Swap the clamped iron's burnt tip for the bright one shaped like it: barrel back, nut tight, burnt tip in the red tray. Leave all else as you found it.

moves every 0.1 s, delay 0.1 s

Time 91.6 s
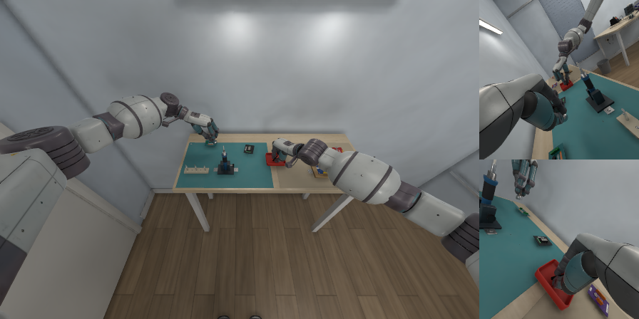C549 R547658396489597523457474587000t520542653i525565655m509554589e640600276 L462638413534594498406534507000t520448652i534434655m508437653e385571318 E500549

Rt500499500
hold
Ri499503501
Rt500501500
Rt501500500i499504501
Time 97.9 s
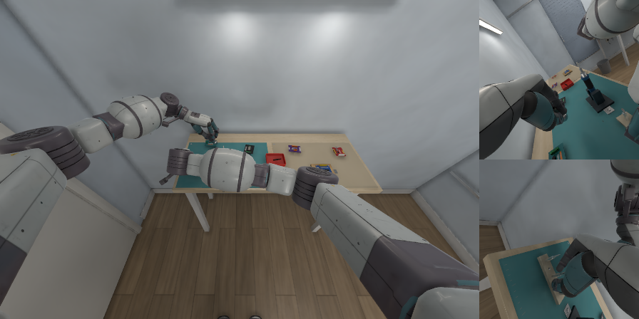C549 R444657378526594523449493586006t521539653i524576655m509554593e556609319 L462638413534594497406534507000t519448652i534434655m508437653e385571318 E500549

Rt500504500i500495500
Ri500495500
Rt500504500i501495500 Lt503494498
Rt500504500i501495500
Rt500504500i500497500
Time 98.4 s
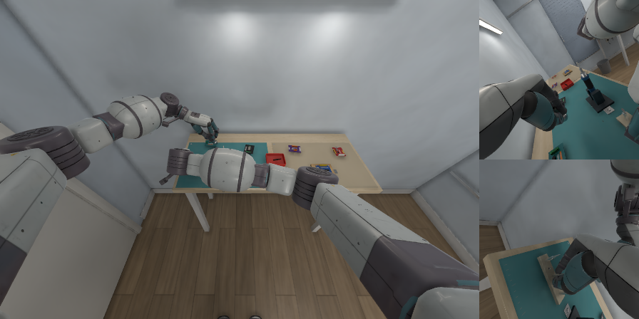C549 R444657378526594523449493586000t522544653i525570656m509554593e556609319 L462638413534594497406534507000t520449652i534434655m508437653e385571318 E500549

Rt500501500
Ri500497498m500500498
Rm500500497
R500498500t500501499m500500496
R500492499
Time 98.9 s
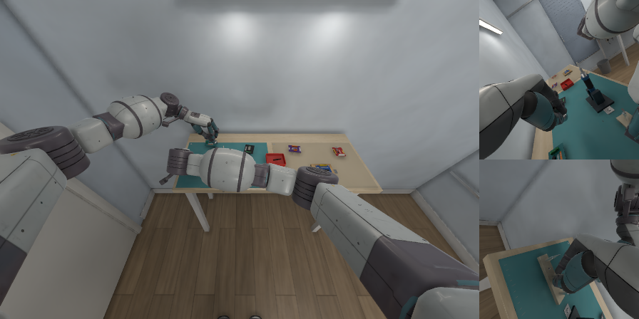C549 R444657378526594523449493586000t521544653i525569655m509554590e556609319 L462638413534594497406534507000t520449652i534434655m508437653e385571318 E500549

R500483499i500498500
R500474500m500500499
R502467501e502486509
R504463501e504483511
R510460501500498500500e511483510
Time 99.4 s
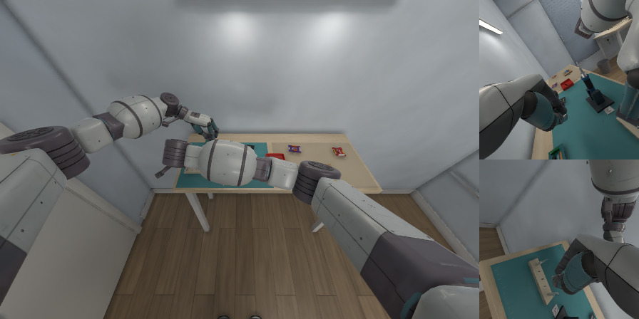C549 R445642378526594523449493586000t521544653i524569655m509554588e557603323 L462638413534594497406534507000t520449652i534434655m508437653e385571318 E500549

R518459501500496500500e520482509
R524456502500495500500e526480508
R527457502499494499500e529479507
R529459503499494499500e530480506
R531463503500495500500e532482503
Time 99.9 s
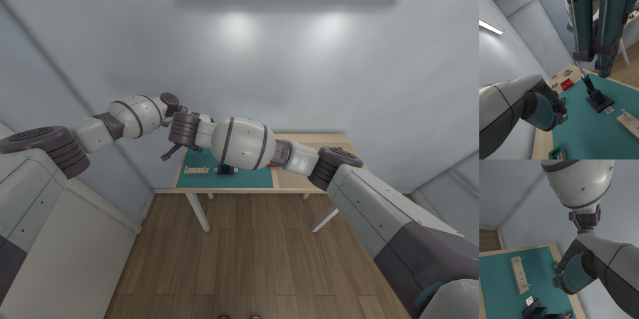C549 R457620379524594526441493580000t521544653i524569655m509554588e571593327 L462638413534594498406534507000t520449652i534434655m508437653e385571318 E500549

R533471503499496500500e533485500
R535480504499497500500e534489496
R536490503499497500500e534494493
R535496503500498500500e534496491
R529501503
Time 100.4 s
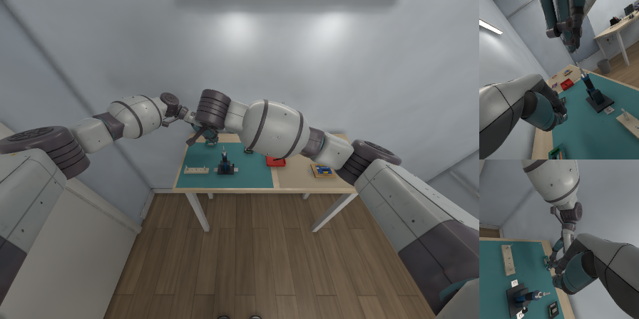C549 R476610381522594527436493576000t521544653i524569655m509554588e590587324 L462638413534594497406534507000t520449652i534434655m508437653e385571318 E500549

R519506502500499500500
R509511501
R503512501
R500508500
R500504500
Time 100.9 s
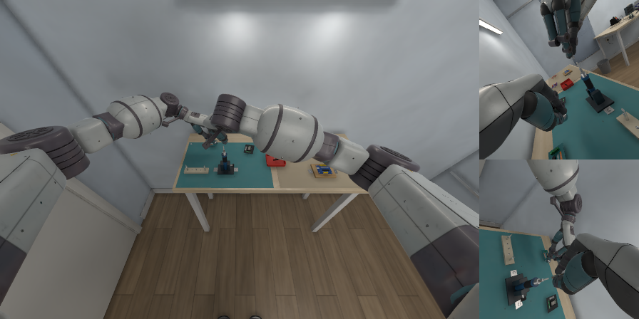C549 R481614381521594527435493576000t521544653i524569655m509554588e596589321 L462638413534594497406534507000t520449652i534434655m508437653e385571318 E500549

hold
R500500500
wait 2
R500502500
R500503500
R500504499
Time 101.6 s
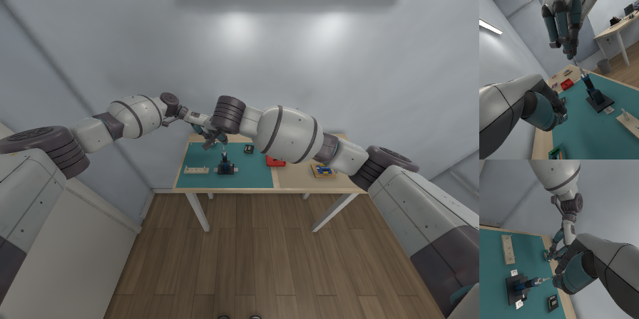C549 R481615381521594527435493576000t521544653i524569655m509554588e596590321 L462638413534594497406534507000t520449652i534434655m508437653e385571318 E500549

R500504499
R500505500
R500505500
R500506500
R500506500
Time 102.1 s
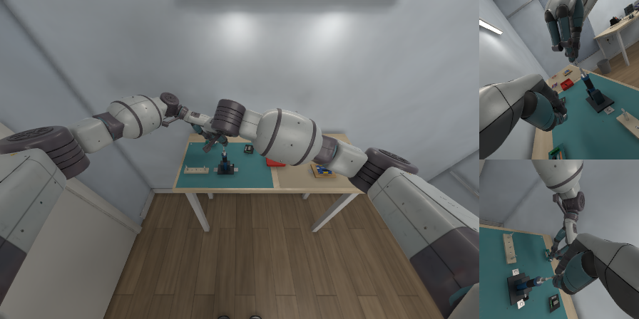C549 R481617381522594527435493576000t521544653i524569655m509554588e596591320 L462638413534594497406534507000t520449652i534434655m508437653e385571318 E500549

R500507500
R500508500
R500509500
R500509500
R500506500t501502500
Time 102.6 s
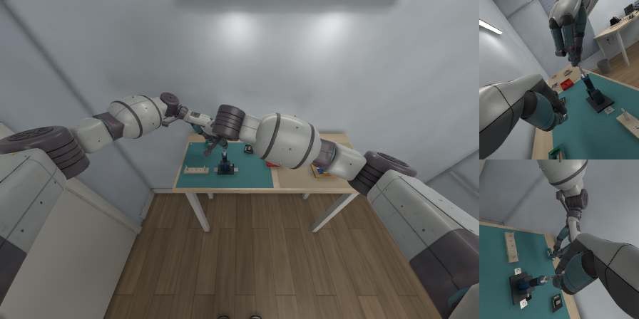C549 R481622381522594527435493576000t521543653i525568655m509554588e596594319 L462638413534594498406534507000t520449652i534434655m508437653e385571318 E500549

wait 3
Rt500501500i500499500
Rt500499500i500499500
Ri500501500
Rt500499500
Rt500499500i500502500
Rt500498500i500502500
Rt500495500i499505500
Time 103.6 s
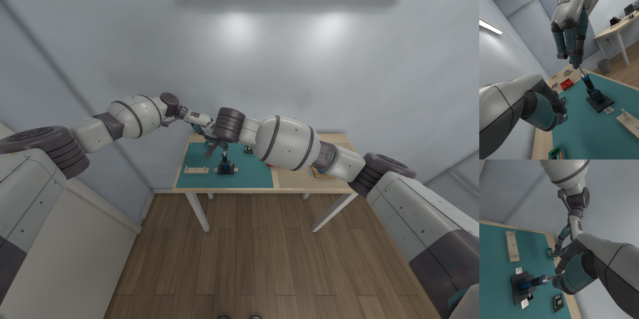C549 R481623381521594527435493576000t521542653i524570655m509554588e596594319 L462638413534594497406534507000t520449652i534434655m508437653e385571318 E500549

Rt500492500i498510500m500500502
Rt500495500i499509500m500500504
Rt500498500m500500503
Rt500501500m500500502
Li498506497
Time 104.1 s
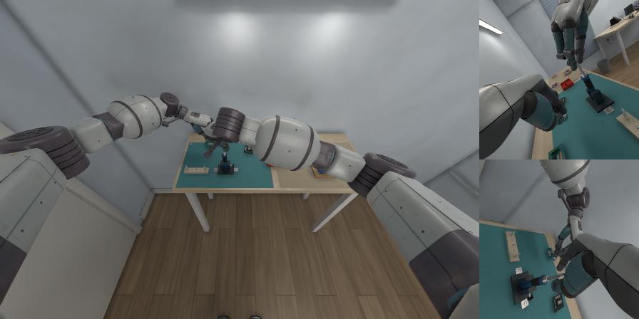C549 R481623381521594527435493576011t521535653i523580655m509554592e596594319 L462638413534594497406534507000t520449652i534434655m508437653e385571318 E500549

R500494500m500500501
R500483500e499489506
R500474500e499484508
R500472500
R507476502499499502500
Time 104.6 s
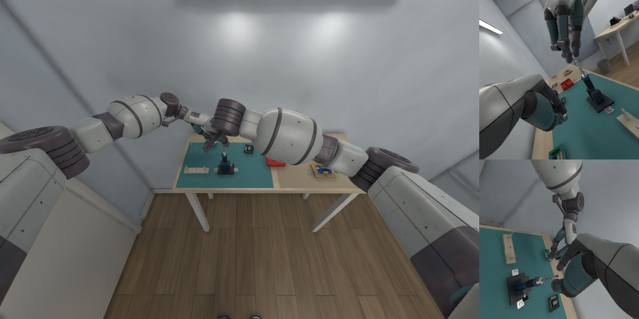C549 R481613381521594528435492576011t521536653i523580655m509554593e596589321 L462638413534594498406534507000t520448652i534435655m508437653e385571318 E500549

R520482506499497506500
R534491510499495510500
R543503511498493513500
R545515512498492514500e554506461 L504488496500496502500
R542525512498492514500e549507460 L507468489499490504500
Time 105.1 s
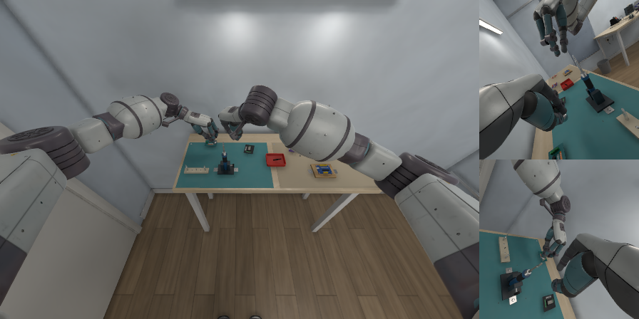C549 R497611386502597526430482569011t521536653i523580655m509554593e617589309 L462637412533594498406533505000t520448652i534435655m508437653e383570317 E500549

R536531510499493513500e540509462 L507451483499485505500
R531537508499494512500e531510465 L508448480499483505500t503492498i498506498m500502499
R529540508499494511500 L510448480499483505500t503491498i498507498
R528542508499494511500 L512451480498484505500t503491497m500503499e475454484
R522534506499496509500 L514459478498484505500e480454485
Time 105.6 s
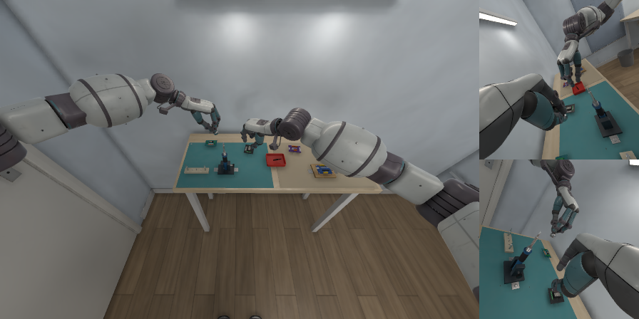C549 R514631391478595523427468561011t521536653i523580655m509554593e633593292 L467610403523597504406523476000t520448652i534434655m508437653e365548307 E500549

R511516504 L516467473499485505500t503491497i498508497e485456487
L517478469499487504500e490460489
L516490467499489503500e494465491
L516495470499491503500e497472494
L515502474499493503500e499477496
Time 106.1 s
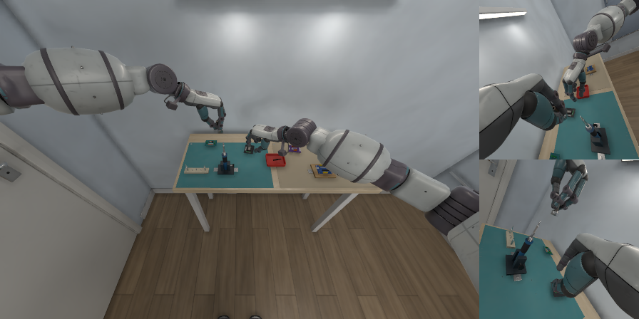C549 R516634392474594522428466560011t521536653i523580655m509554593e635594290 L476600387514599507413516454000t520447652i535436655m508438653e360527302 E500549

L511507482499495501500e501487499
L505506493e503493501
L500510498e503502503
L499503501500500500500t502495499i498504499m501500500e502502502
Le501501501
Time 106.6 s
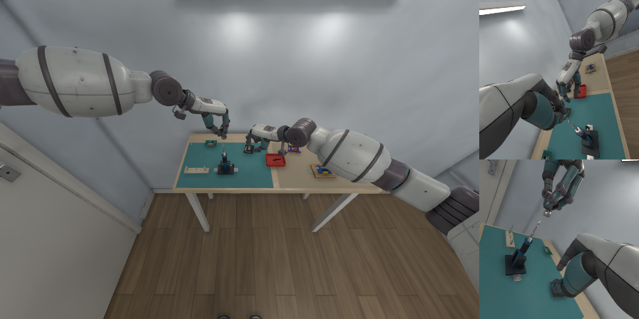C549 R516635391474594522427466560011t521536653i523580655m509554593e635594290 L479604382512599507415514450000t520447652i535435655m509438653e361524302 E500549

Li498505498
Li498506498m500501500
L500501500
R500500500
hold
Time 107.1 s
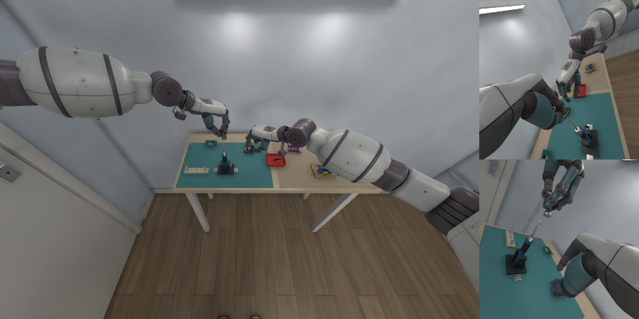C549 R516635391474594522428466560011t521536653i523580655m509554593e634594290 L479604383512599507415514450000t520447652i534435655m509438653e361524302 E500549

hold
Lt503493498i498506498
L501500500498500502500
L501500500495500505500
L502499501494500507500
L502499502493500508500
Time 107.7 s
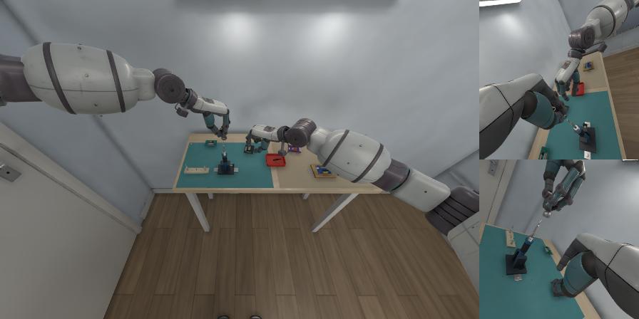C549 R516635391474594522427466560011t521536653i523580655m509554593e635594290 L479604382506600501414506449000t520447653i534435655m509438653e364522305 E500549

L501500502493500509500
L501500501493500508500
L501499500495500506500t503492497i498507497m500502499
Lt503493498
L500500500t503494498i498506498
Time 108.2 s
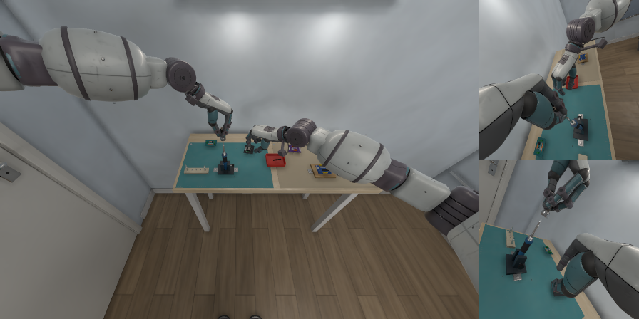C549 R516635391474594522428466560011t521536653i523580655m509554593e634594290 L479603382495599491414491449000t520447652i534436655m509438653e371518310 E500549

hold
L500500500m500501500
hold
hold
L499502499
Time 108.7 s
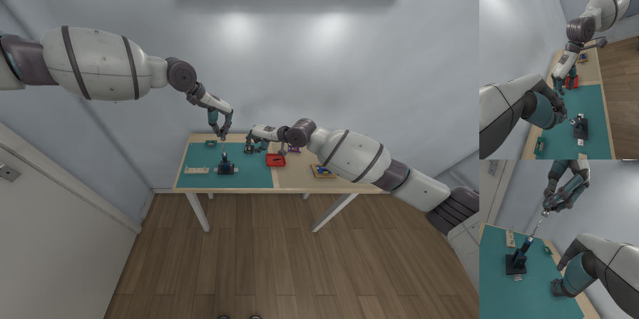C549 R516635391474594522428466560011t521536653i523580655m509554593e634594290 L479604382495599491414491449000t520447652i535436655m509438653e371518310 E500549

L498505498
L499509498
L500512499
L500513500
L500513500
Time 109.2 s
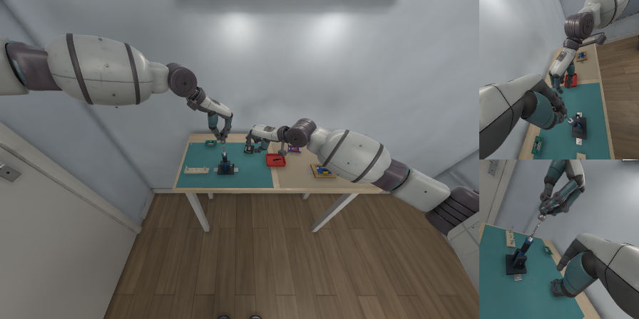C549 R516635391474594522428466560011t521536653i523580655m509554593e634594290 L478609382495599491414491449000t520447652i535436655m509438653e371521310 E500549

L500513500e503502503
L500513500
L500512500
L500512500
L500513500
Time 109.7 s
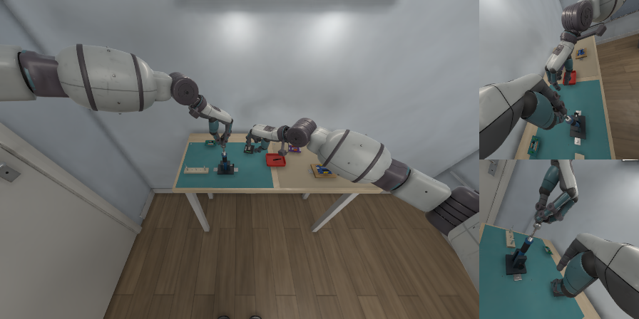C549 R516634391474594522428466560011t521536653i523580655m509554593e634594290 L478614382495599491414491449000t520447652i535436655m509438653e371522311 E500549

L500513500
L500513500
L501513500
L501511500
L500509500e504501503
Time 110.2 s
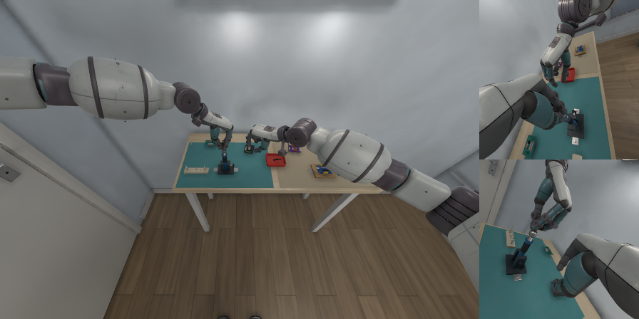C549 R516634391474594522428466560011t521536653i523580655m509554593e635594290 L479622382495599491414491449000t520447652i534436655m509438653e372527312 E500549

L500508500
L500507500
L500505500
hold
Lt502492497m500501499
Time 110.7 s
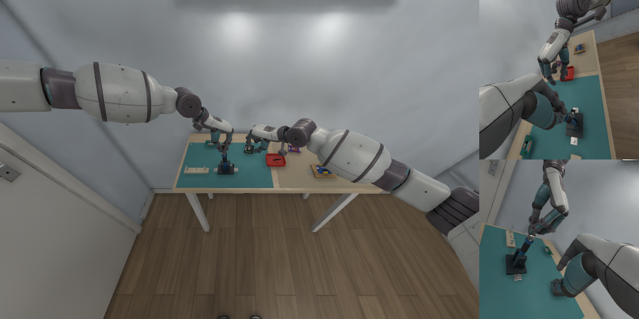C549 R516635391474594522428466560011t521536653i523580655m509554593e634594290 L479625382495599492414491449000t520447653i534436655m509439653e373527313 E500549

Lt503490497i498507498m500502499
Lt502492498i498505498
L500501501500499500500t501498499i499502499m500501500
Lt500501500i500499500m500499500
L499501500501498499500
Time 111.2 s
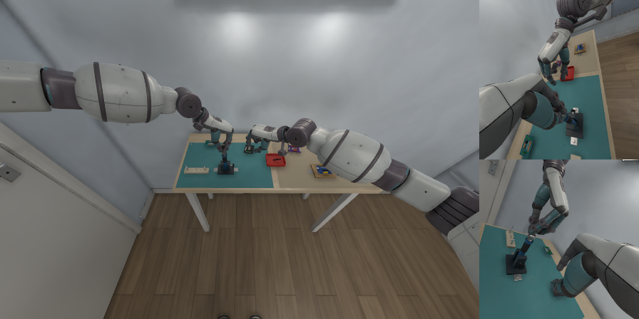C549 R516635391474594522428466560011t521536653i523580655m509554593e634594290 L479625382495599491415491449000t519449653i535435655m509439653e373527313 E500549

L499501500502495499500t500501500i500499500m500498500
L500501500502488500500i500498500m500498500
L501501501502480501500t500503500i500496500m500496501e496500497
L501502502502476501500t501507500i499490500m500490501e492516496
L500502502502473501500t501511500i499485500m500484502e491531496
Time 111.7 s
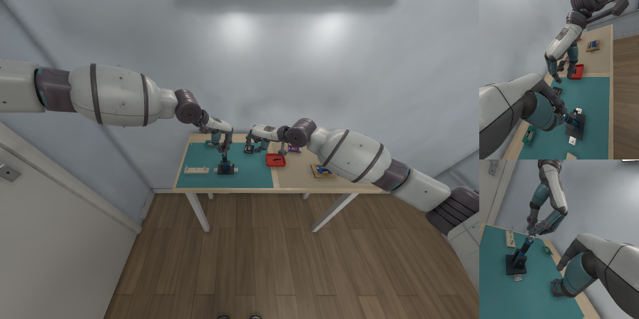C549 R516635391474594522428466560011t521536653i523580655m509554593e634594290 L479625382497600493431493428000t520452653i534435654m508435652e371528312 E500549

L500501504502469501500t501513500i500480500m501479502e493541497
L500501507503465501500t501512501i498476500m501476502e501535502
L501503505503462501500t501509501m501484501e510522508
L502500502503460501500t500504500i500498501m500498500e518513514
L503499500503459502500i501505502m500505500
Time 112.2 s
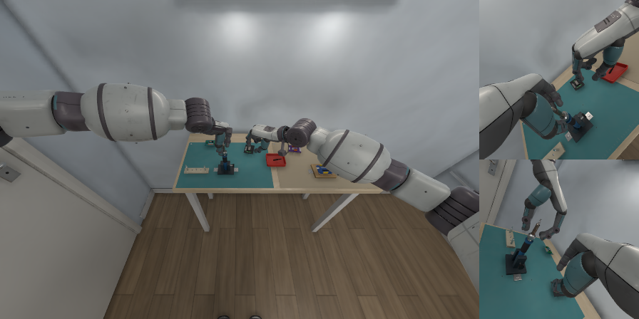C549 R516635391474594522428466560011t521536653i523580655m509554593e635594290 L480626382501600495490495401038t521468653i533410653m509410654e372543313 E500549

L502501500503459502500i501506501m500506500e531509522
L502501500502459502500
L502502501502460502500e539503524
L502503501501460503500e541502523
L501503500500459503500
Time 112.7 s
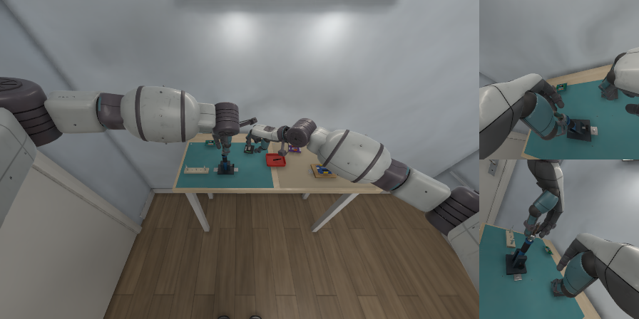C549 R516635391474594522427466560011t521536653i523580655m509554593e635594290 L480627383502600500561499421032t521468653i534416654m509415654e390547325 E500549

L501504499500459502500e539510518
L501508499500460502500e540493518
L501506500499460502500e542475518
L501504500499459502500e543466516
L500507499499459502500e542468513
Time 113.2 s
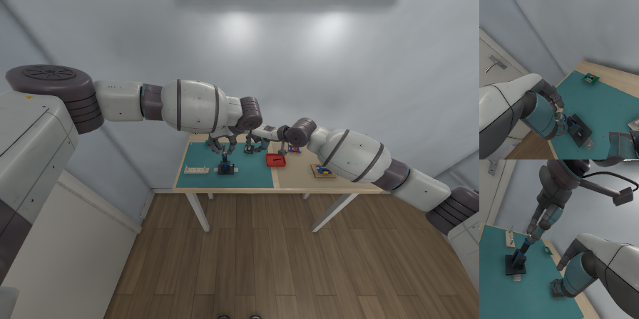C549 R516635391474594522427466560011t521536653i523580655m509554593e635594290 L481630383501600500599499485032t521468653i534416654m509415654e410541334 E500549

L500503501499466501500e531480508
L500501501499481501500
hold
L499500499
hold
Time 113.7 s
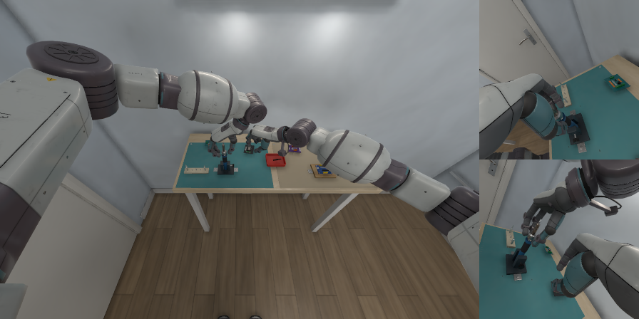C549 R516635391474594522427466560011t521536653i523580655m509554593e635594290 L481632383500600500599500517032t521468653i534416654m509415654e418537336 E500549

hold
Lm500501500
Lt500497500i500504500m500504500
Lm500505500
Lt500496500i500504500m500505500
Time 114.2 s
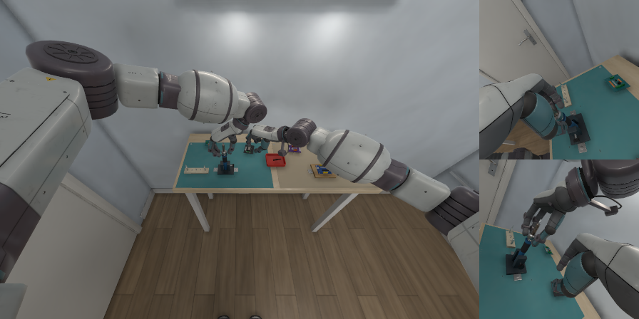C549 R516635391474594522428466560011t521536653i523580655m509554593e634594290 L481632383500600500599500517027t521466653i534419654m509419654e418537336 E500549

Lt500496500i500505500m500505500
Lm500505500
Lt500496500i500505500m500505500
Lt500501500i500505500m500501500
Li500505500
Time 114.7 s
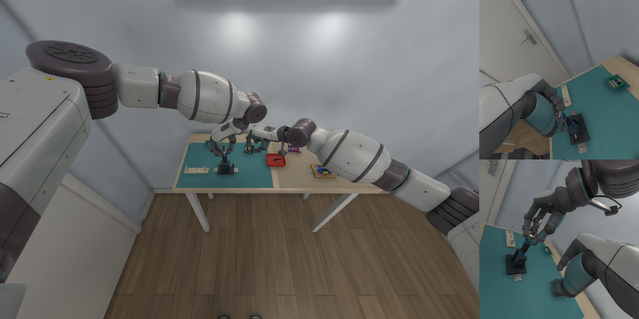C549 R516635391474594522428466560011t521536653i523580655m509554593e634594290 L481631383500600500599500517018t521463653i534426655m509424655e418537336 E500549

Li500505500m500499499
Li500505500
Lt500497499i500501499m500502499
Lt501493499i499502499m500505499
Lt501492499
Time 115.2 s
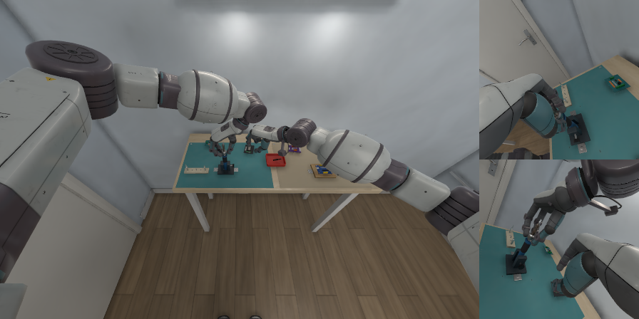C549 R516635391474594522428466560011t521536653i523580655m509554593e634594290 L481632383500600500599500517016t521463653i534429654m509424654e418537336 E500549

L500500500500502500500t501492498i499504498
L500500500500518499500m499505498
L500500500500539499500e484481495
L500500500500550499500t500492498i499503499
L500500499501553499500t500490497e471476489
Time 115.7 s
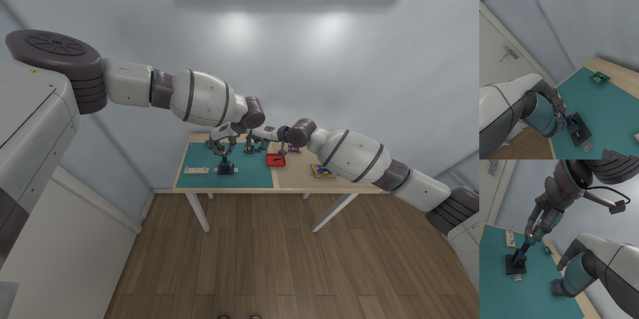C549 R516635391474594522428466560011t521536653i523580655m509554593e634594290 L481632383500600499598500478014t522462653i534430654m509425654e415533335 E500549

L499500499501553499500t500489497i499504499m500505498
L499500499500553499500e459480482
L499500500500553498500t499489497
L499500500500554498500m500505498e453488476
L498500500500554498500e456489475
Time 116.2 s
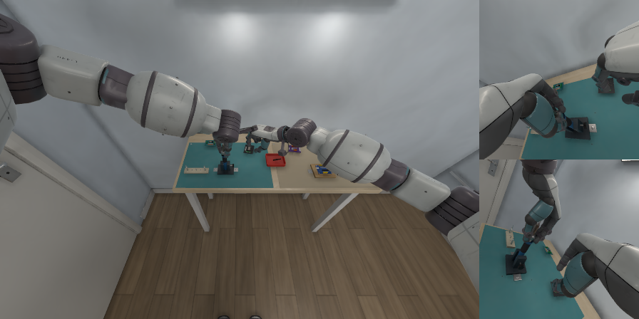C549 R516635391474594522428466560011t521536653i523580655m509554593e634594290 L481632383499600499524500403013t523462653i533430654m509426654e392521325 E500549

L498500500500553498500e462488476
L498500500500549498500e474486481
L498501500499545498500e490476488
L499501501499538497500
L499500502499524498500t497490498m500506498
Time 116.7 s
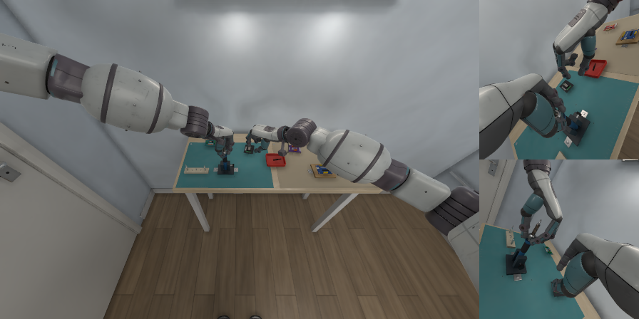C549 R516635391474594522428466560011t521536653i523580655m509554593e635594290 L481632383499600500439500420013t523461653i534430654m509425654e384510317 E500549

L499500502499513499500e518477503
L499501502499509499500e521477504
L498501501499508499500e520481504
L499501502499508500500e511489502
L499501502499508500500e502500501
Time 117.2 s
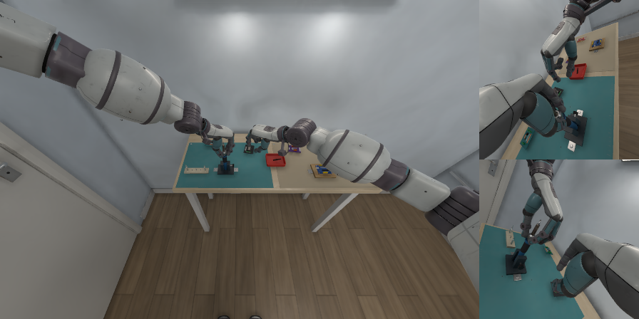C549 R516635391474594522428466560011t521536653i523580655m509554593e634594290 L481631383500600500424500435014t522461653i533430654m509425654e392501319 E500549

L499501502500508500500
L500501502500509500500
L500501502499509499500
L499501503499509499500t498488496i499503499
L499500503500509499500
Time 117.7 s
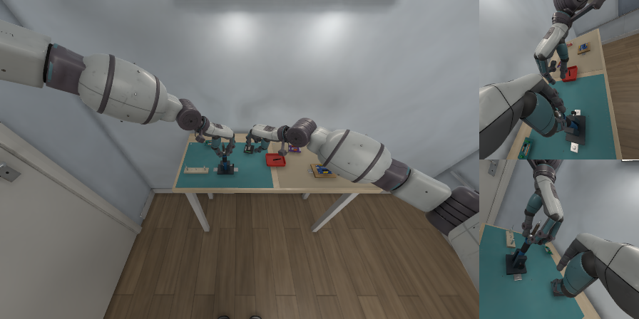C549 R516634391474594522428466560011t521536653i523580655m509554593e635594290 L481631382499600500414500449013t521461653i533430654m509425654e383512317 E500549

L500500503500513500500
L500500503499520500500
L499500503499524499500e486549497
L499500503499525498500
L500500503499529499500e506534506
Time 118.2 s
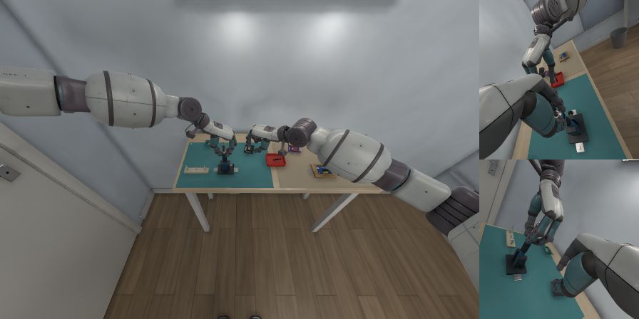C549 R516634392474594522428466560011t521536653i523580655m509554593e635594290 L481632382499600501401499484014t522461653i533429654m509425654e375534315 E500549

L500500503499537499500t496489497
L500500504499544499500e528526519
L500500504499548500500e539517525
L501500504499552500500e548512527
L501500504499553500500e553508527
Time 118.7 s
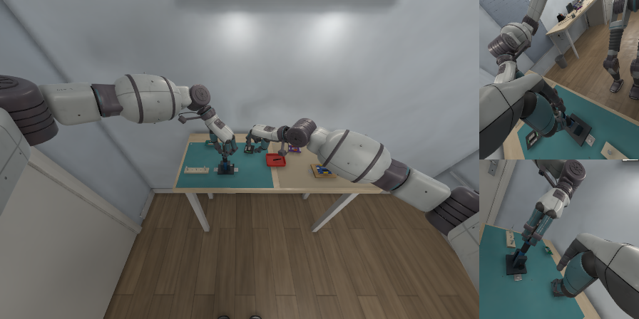C549 R516634391474594522427466560011t521536653i523580655m509554593e635594290 L480632382501600501422500563013t521460653i534428655m509424655e390546325 E500549

L502500503499553501500t497491497i499506498m500508496e555502525
L502500503499553501500
L502500503499554501500e549496517
L502500502500554501500
L502500501500554501500e536488510
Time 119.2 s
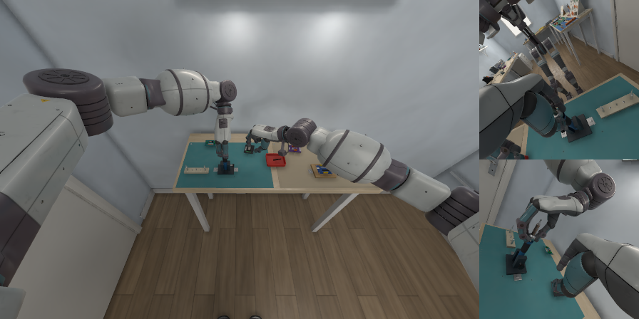C549 R516634391474594522427466560011t521536653i523580655m509554593e634594290 L480632383502600500511500599013t520460652i534428654m509423654e413546335 E500549

L502500501500553501500
L502499501501548502500e519484505
L501500500501529502500
L501499500500510501500
hold
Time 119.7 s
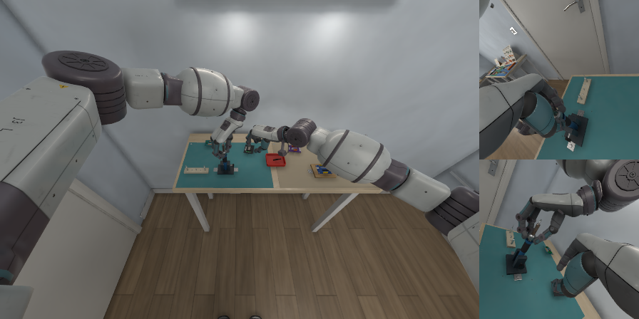C549 R516635391474594522428466560011t521536653i523580655m509554593e634594290 L480632383500600500570500571013t519460652i534430654m509424654e421540337 E500549

Lt500492498i499503499
Lt500494499i500502500m500506498
Lt500498500i500501500m500502500
L501500500500499500500t500500499i500500499m500499500
Lt500501500i500499500
L500500500500498500500
